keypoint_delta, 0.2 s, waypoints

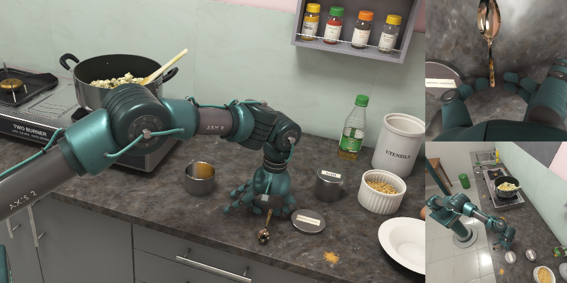R 187 740 859, 0 100 -1, -96 0 27, 26, tips 0 -24 128, 35 101 131, 12 21 130, -12 21 130, -35 101 131. Camera 749, 3 53 85, 100 -6 0

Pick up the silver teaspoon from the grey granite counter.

R500506500496500501504500499t500500500i500502498m500500500r500500500l500502498
